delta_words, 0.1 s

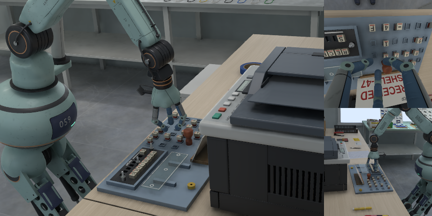R -37 714 1408, 8 99 13, 86 -13 49, 27, tips 0 -21 146, 19 11 147, -18 11 146. Base. Camera 811, -4 42 91, 100 9 0

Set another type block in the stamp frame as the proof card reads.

R right 44 down 3 away 23 tipaway 4 cw 18 tipleft 1 open 1t500500500i499500500m500500500 B500500500
